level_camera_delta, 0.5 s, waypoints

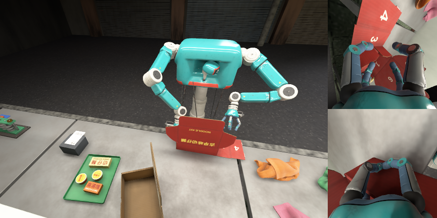R 82 809 660, -11 84 -53, 82 38 43, 11, tips 0 -1 120, 8 0 114, 0 23 119, -21 0 122. L 437 717 691, -22 69 -69, 87 -19 -46, 59, tips 0 37 123, 35 0 123, 0 -35 123, -35 0 124. Base. Camera 1619, -1 62 78, 100 1 0

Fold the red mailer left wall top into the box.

R499501499499500500489t500522481i489500493m499475486r538498470 L553576536509448550550t500525500i527500500m500474500r474500500 B500500500
